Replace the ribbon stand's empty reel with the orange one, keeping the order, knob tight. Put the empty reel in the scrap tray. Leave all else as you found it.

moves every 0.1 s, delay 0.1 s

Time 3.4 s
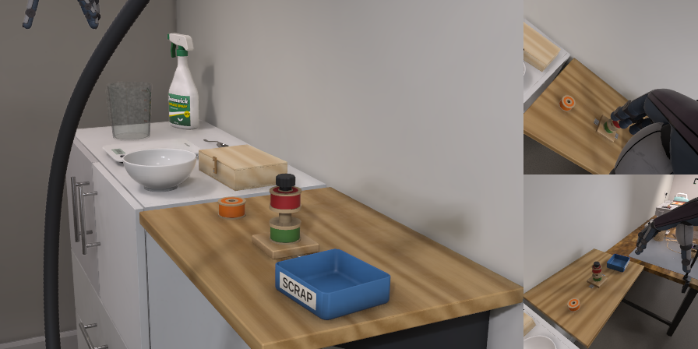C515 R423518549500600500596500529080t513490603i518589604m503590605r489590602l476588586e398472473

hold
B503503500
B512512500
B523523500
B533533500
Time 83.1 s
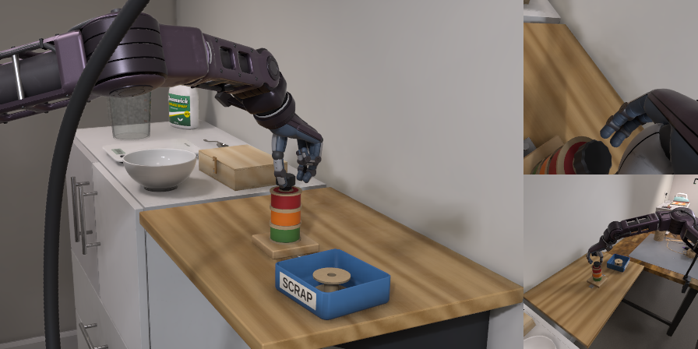C515 R514578541500600500575500566036t508513605i520562606m505562605r491534555l482533550e461521470

R499499503t506506500
Rt506508499
Rt505509499
Rt504510499
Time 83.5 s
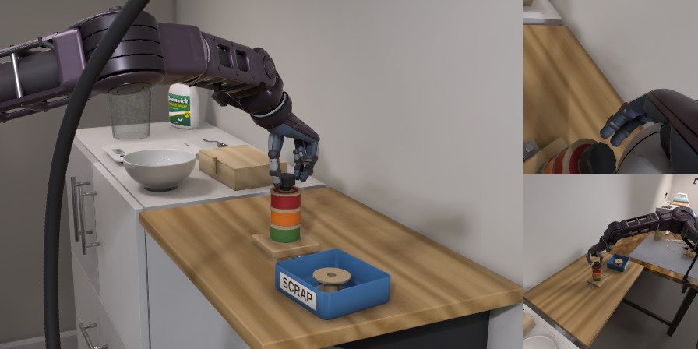C515 R513578541500600500575500566038t512511605i520562606m505562605r491534555l482533550e461521470

Rt503511499
Rt502512499
Rt502513498
Rt501514498
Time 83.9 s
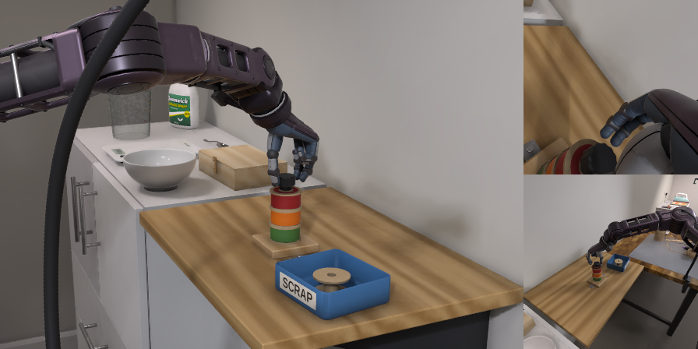C515 R513578541500600500575500566037t514512605i520562606m505562605r491534555l482533550e461521470

Rt501514498
Rt500515498
R498499507t500515497
R495499514t499516497
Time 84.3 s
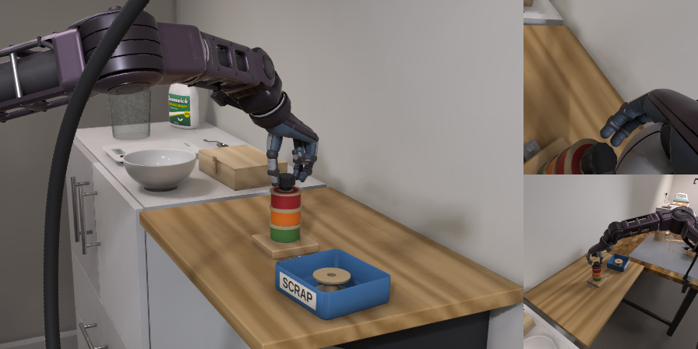C515 R513578541500600500575500566036t514513605i520562606m505562605r491534555l482533550e461521470

R489499513t500517497
R482500501t499516497
R486499489
R499499483t499498501
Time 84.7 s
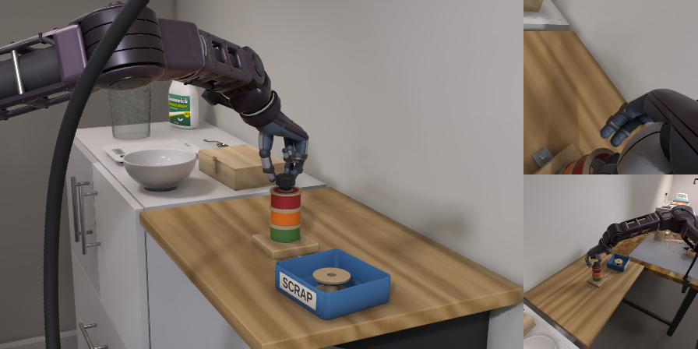C515 R508579544500600500575500566021t514528602i520562606m505562605r491534555l482533550e461520471

R511499482t499490502
R515501480t499489502m500496499
R516501485t498490501
R517500500t499495501
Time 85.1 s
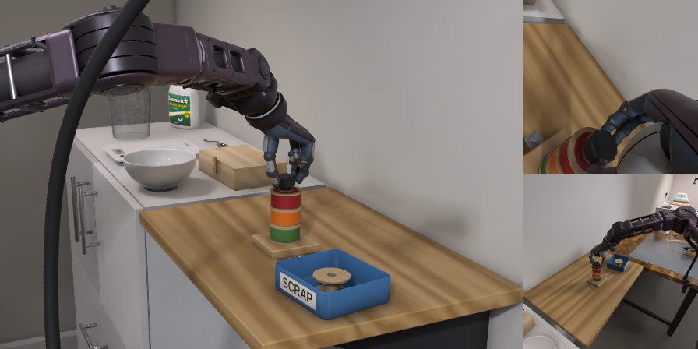C515 R512578537500600500575500566031t513520604i520565606m505562605r491534555l482533550e460521466

R511500514t500498500i500496499
R498500519i500499499
R487499518m500501501e500492509
R484498519t503503500i500501500e500491510
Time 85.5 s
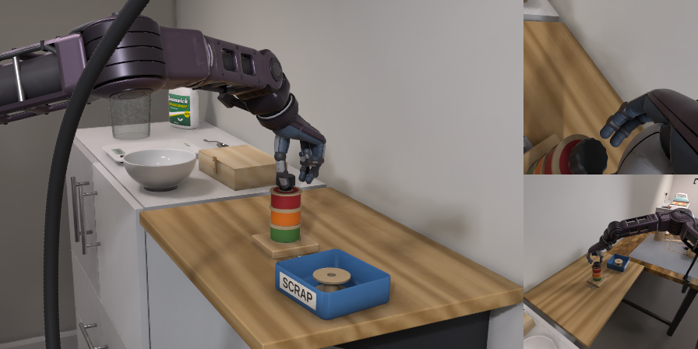C515 R515579540500600500575501566035t509513604i520561605m505561605r491534555l482533550e461523469

R482498515t505506500e499492505
R479499504t508508501e495493491
R484499492t510510500e494495484
R499499484t502503500
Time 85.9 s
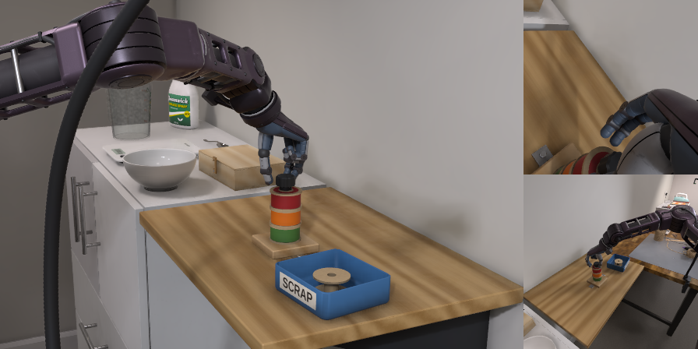C515 R508579544500600500575500566033t513517605i520562605m506562606r491534555l482533550e461519471

R511499487t499499500
R514500495m499497499
R509500500m499496498
R503500503m499498499
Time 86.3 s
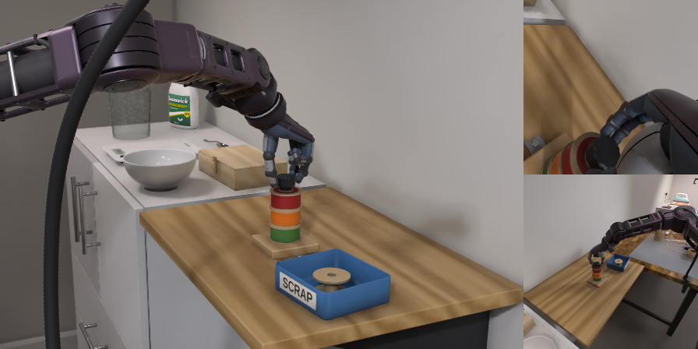C515 R511578540500600500575500566032t513518605i520562605m506563606r491534555l482533550e460520468

hold
hold
hold
Ri500496500m501496500
hold
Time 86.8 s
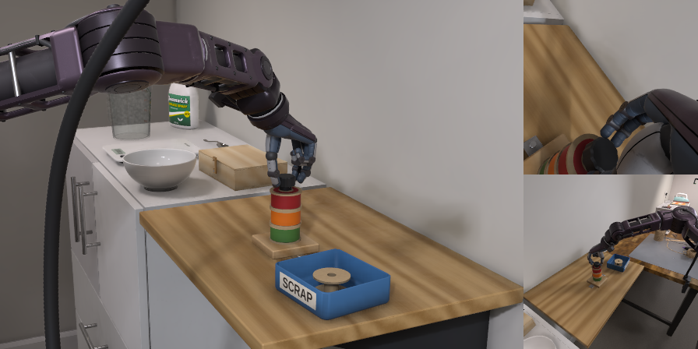C515 R512579540500600500575500566032t513516605i520562605m505561605r491534555l482533550e461520468

R499499502i500496500m500496500
Ri500496500m500496500
Ri500496500m500496500
Ri500496500m500496500
Rt500502500i500501500m500500501
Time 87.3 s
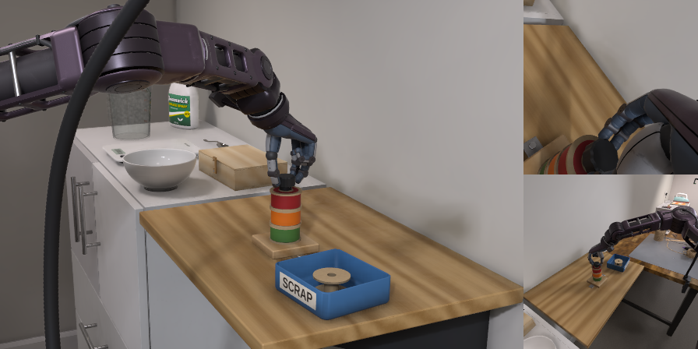C515 R512579540500600500575500566028t513515605i520556605m505555605r491534555l482533550e461520469

Rt501515497i499495499m500496498l500500499
Rt502527492i498490496m499490495r500500497l500500498
Rt504534487i498484495m499485493
Rl501500498
Rt504533488i498484495r500500498l501500498
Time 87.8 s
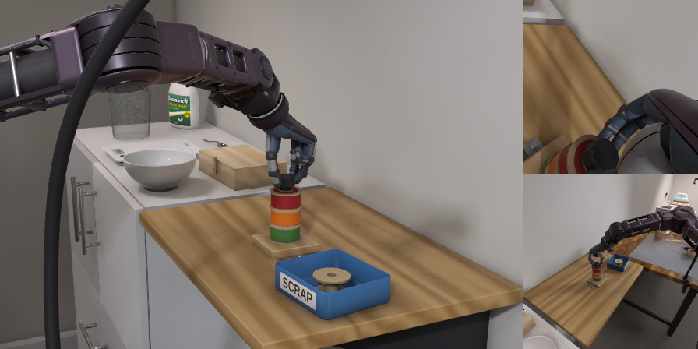C515 R512579540500600500575500566023t512518604i520555605m505554605r491534553l482533548e461521469

Rm500485493r500500498
Ri497484494r500500498l500500498
R499499501500502500500
R499499501500506500500t504533487r500500498l500500498
R499499501500511500500
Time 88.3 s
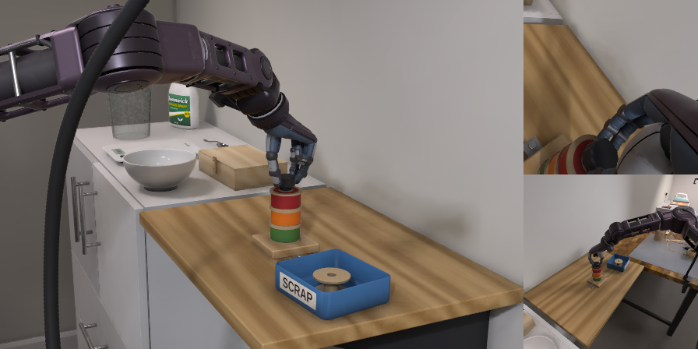C515 R512579540500600500576500565024t512518605i520555605m506554605r492534550l482533545e461520469

R499499501500515499500
R499499501500518499500t505530489i498486495m498487494r500501498l500501499
R499499500500519500500t506526492i499489496m498489495
R499499500500519500500t508529490i498488496m499487494l500501499
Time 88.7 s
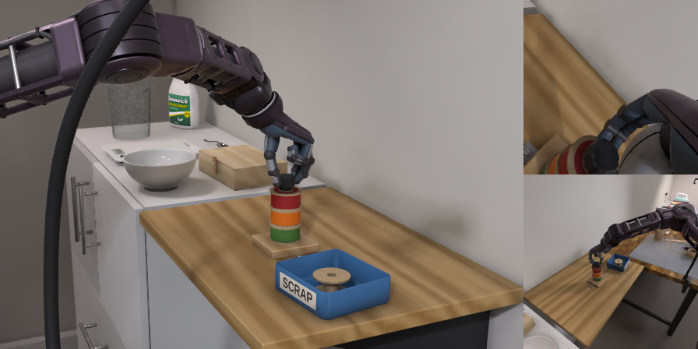C515 R512579540500600500586500551023t509518604i520554605m506554605r492534549l482534544e460518471

R499500500500519500500t509531488i498486495m499485493r500501499l500501499e499491513
R499499500500520500500t510533487i497485495
R499499500500520500500r500501499
R499499500500517500500m500484493r500501500
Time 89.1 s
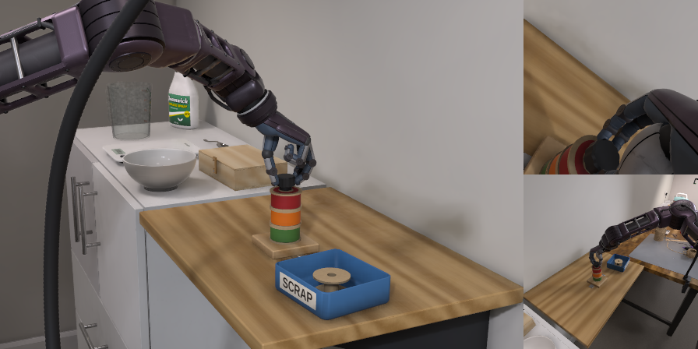C515 R512579540500600501597500524023t507519604i520554605m504555605r492535547l482535543e460515475

R499499500500513500500t513532487
R499499500499509500500
R499499500499507500500t516532487m499483492
R499499500500507500500
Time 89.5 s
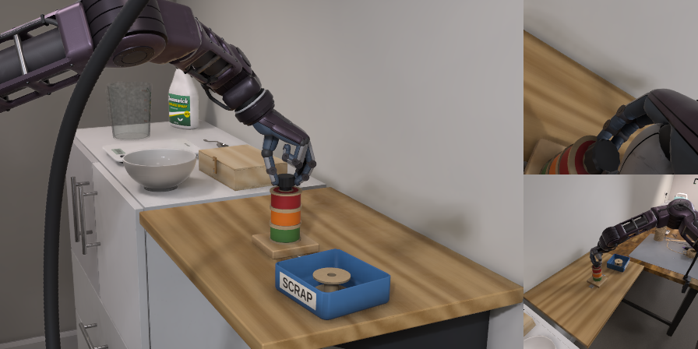C515 R512579540500600500600500509022t505520604i520553605m505555605r492536547l482535543e460514479

R499499501500499500500t518532487
hold
R499499500t520533486i497485494
hold
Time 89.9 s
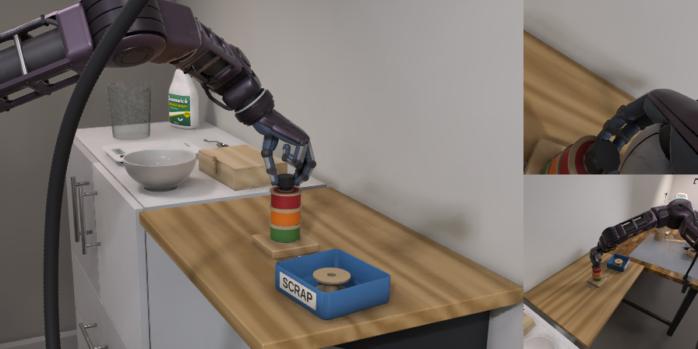C515 R512579540500600500600500510022t505520604i520553605m503555605r492536547l482535543e460514479

hold
Rt515526492i497488496m501488495
Rt506509499i499496499m500496499
Rt500499500i500501500m500501500
Rt500497500i500503500m499503500
Rt501495500i500505500m499505500
Rt505495500i499508500m500507500r500500501l500499503
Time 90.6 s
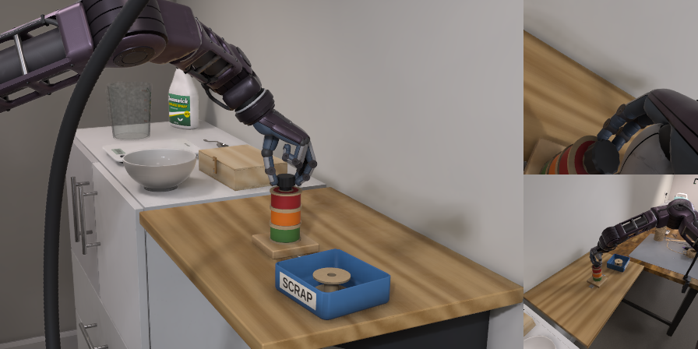C515 R512579540500600500600500510027t504517604i521556605m504557605r492536547l482535543e460514479

Rt506498500m501505500r500498505
Rt506501500r500499504l501498505
R498498501t504497500i500507500m501506500l500500503
R498489501t502491501i500510500m501511500r500498503l500500502
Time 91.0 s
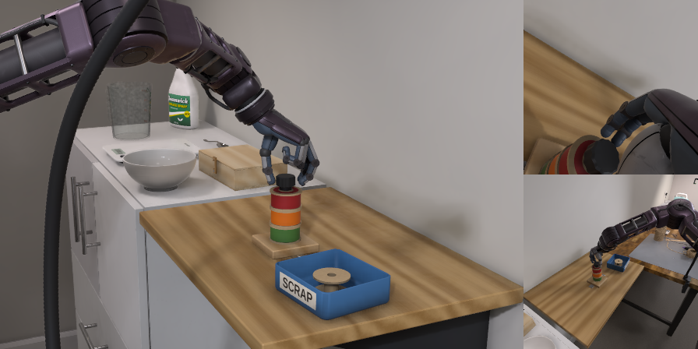C515 R512579540500600500600500509036t511514604i520563605m504563605r492535551l482533547e460514479

R498478501i500509500r500498503l500500501
R495464500t501495500l500500501
R489456500r500501502l501499502
R480455499
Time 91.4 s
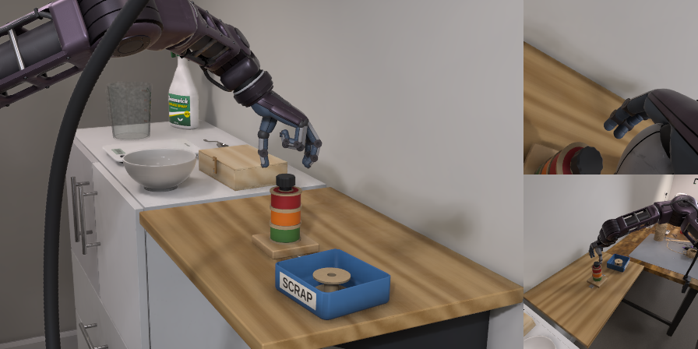C515 R511569540500600500600500509054t512506605i520572605m505573605r492533554l482534548e459511478

R473460499
R473470499499500500500
R480480499
R489490500
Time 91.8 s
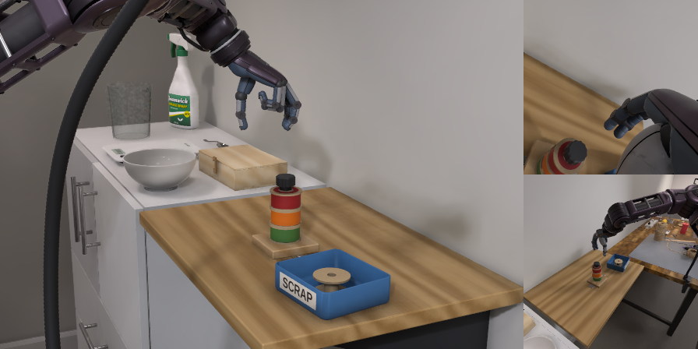C515 R502555539500600500600500509054t513506604i520573605m505573605r492534555l482533550e453502475

hold
hold
hold
hold
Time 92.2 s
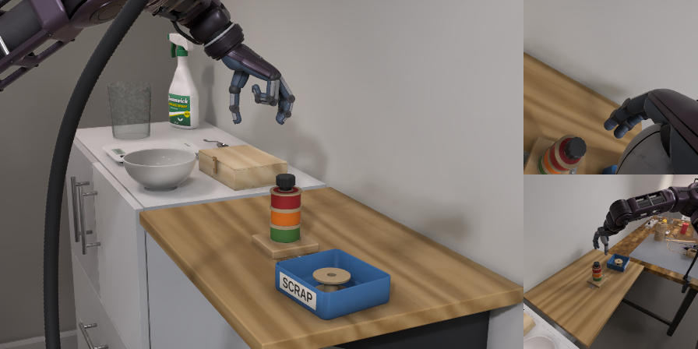C515 R501554539500600500600500509054t513506604i520573605m505573605r492534555l482533550e452501474

hold
hold
hold
hold
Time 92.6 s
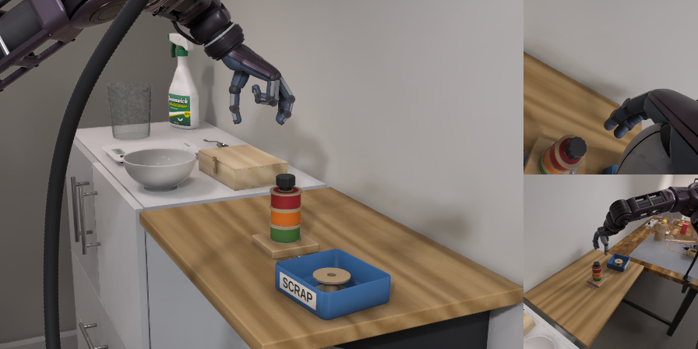C515 R501554539500600500600500509054t513506604i520573605m505573605r492534555l482533550e452501474

hold
hold
hold
hold
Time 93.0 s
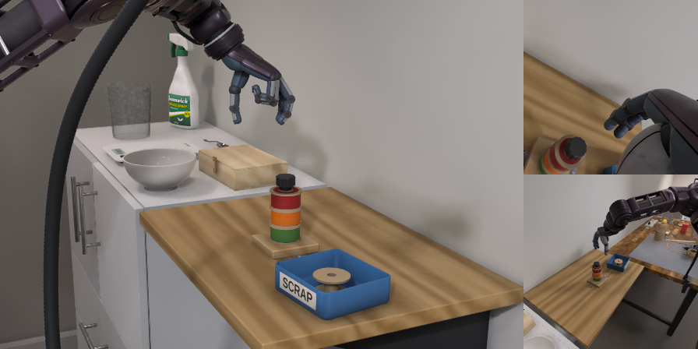C515 R501554539500600500600500509054t513506604i520573605m505573605r492534555l482533550e452501474

done
